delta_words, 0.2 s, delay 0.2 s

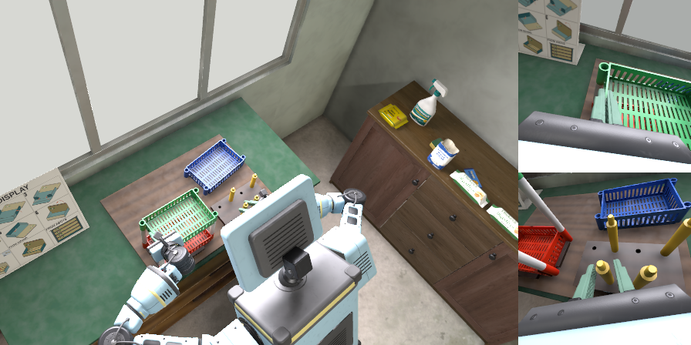R 213 1641 843, -66 64 39, 51 0 86, 32. L -131 1518 640, -53 56 64, 77 0 64, 2. Base. Camera 2545, 14 84 52, 99 -16 0

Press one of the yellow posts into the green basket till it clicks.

R up 1 close 32 L right 0 tipaway 0 open 28 B500500500
